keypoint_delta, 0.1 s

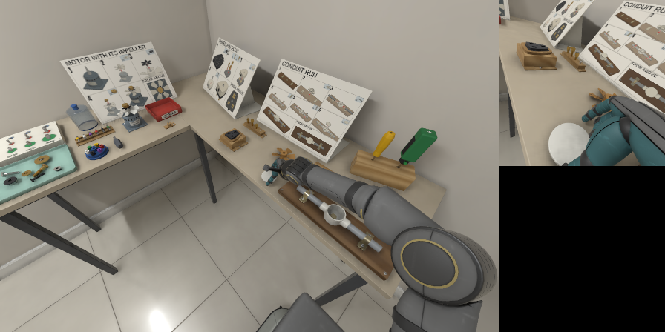R 82 564 471, -41 91 11, 27 0 96, 51, tips 13 -4 105, 13 82 105, 5 37 62. Base. Head 47 48. Camera 584, 0 74 67, 100 0 0

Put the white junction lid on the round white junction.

R497508500501500505498500496t500500500i500499500m500500500 B500500500 E499500
